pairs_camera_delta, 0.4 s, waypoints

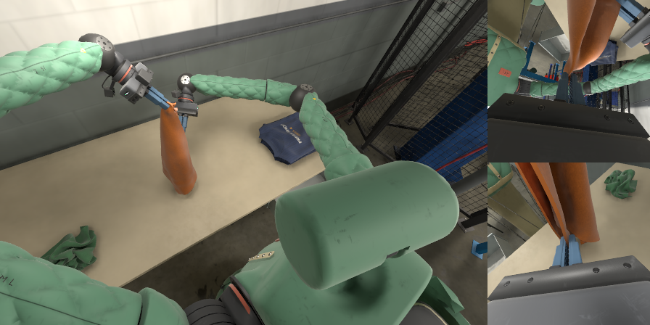R -266 -135 958, -11 99 -3, -99 -11 -2, 4. L -249 -185 706, 62 47 63, 7 -83 55, 4. Base. Camera 1828, 9 -56 -82

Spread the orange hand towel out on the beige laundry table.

R: position x=+4 y=-33 z=-3 rotation rx=+5.5 ry=+2.8 rz=+3.6 grip=+2 | L: position x=-11 y=-6 z=-3 rotation rx=+0.5 ry=-3.3 rz=+12.7 grip=-4 | base forward=+0 left=+0 turn_left=+0.0
